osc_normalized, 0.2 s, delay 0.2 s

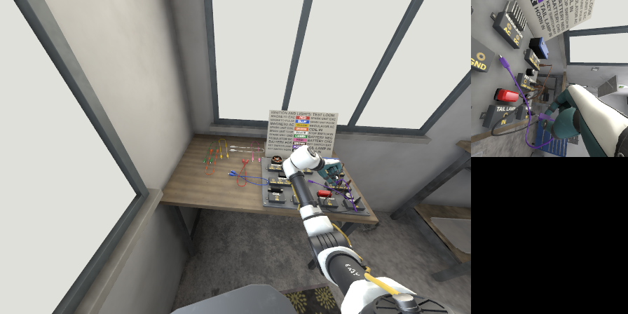R 410 -549 153, -58 -45 -68, 59 -81 4, 0, tips 15 37 124, 16 58 125, 7 45 62, -10 43 55, -22 42 51. Base. Camera 78 -12 666, 74 -20 -64, -25 -97 1

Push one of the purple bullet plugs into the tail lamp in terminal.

[-0.010, -0.002, -0.142, 0.000, 0.000, 0.000, 0.99, -0.001, -0.036, 0.012, -0.006, 0.036, 0.013, 0.000, 0.000, 0.000, 0.000, 0.000, 0.000, 0.000, 0.000, 0.000, 0.000, 0.000, 0.000]
